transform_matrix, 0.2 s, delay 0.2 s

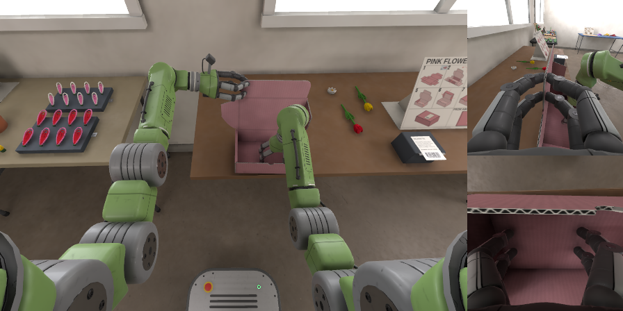R 575 -176 780, 14 1 -99, -3 100 0, 101, tips 18 -58 147, 18 59 147, -18 58 146, -18 -58 146. L 676 -37 1039, 12 -97 -21, -99 -13 3, 0, tips 18 7 145, 18 -5 146, -18 -7 146, -18 5 145. Base. Head 0 55. Camera 102 0 1462, 57 0 -82, 0 -100 0
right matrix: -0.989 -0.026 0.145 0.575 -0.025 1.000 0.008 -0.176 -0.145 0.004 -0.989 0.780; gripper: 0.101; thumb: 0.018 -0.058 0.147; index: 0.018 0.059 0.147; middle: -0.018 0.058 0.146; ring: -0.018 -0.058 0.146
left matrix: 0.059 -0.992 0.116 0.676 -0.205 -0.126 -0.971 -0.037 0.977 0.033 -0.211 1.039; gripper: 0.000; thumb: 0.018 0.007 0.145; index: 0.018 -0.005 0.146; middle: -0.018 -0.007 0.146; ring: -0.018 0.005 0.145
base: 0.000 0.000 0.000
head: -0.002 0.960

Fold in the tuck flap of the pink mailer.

right matrix: -0.989 -0.020 0.148 0.574 -0.021 1.000 -0.002 -0.176 -0.147 -0.005 -0.989 0.768; gripper: 0.086; thumb: 0.018 -0.053 0.148; index: 0.018 0.051 0.149
left matrix: -0.304 -0.933 0.192 0.671 -0.246 -0.118 -0.962 -0.037 0.920 -0.340 -0.193 1.034; thumb: 0.018 -0.024 0.123; index: 0.018 0.036 0.110; middle: -0.018 0.037 0.109; ring: -0.018 -0.036 0.112
base: 0.000 0.000 0.001
